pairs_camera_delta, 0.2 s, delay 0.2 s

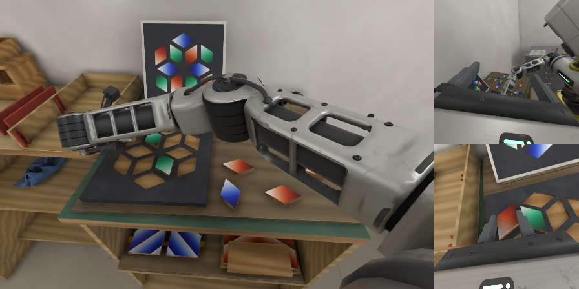R -245 -42 580, 4 -9 100, 100 4 -3, 42. L -319 -168 74, 92 -22 34, 34 86 -38, 110. Base. Head -25 43. Camera 431, 0 -73 -68

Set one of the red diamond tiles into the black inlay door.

R: position x=-1 y=+3 z=+3 rotation rx=+0.1 ry=+0.0 rz=-0.2 grip=-10 | L: position x=+0 y=+0 z=+0 | base forward=+0 left=+0 turn_left=+0.0
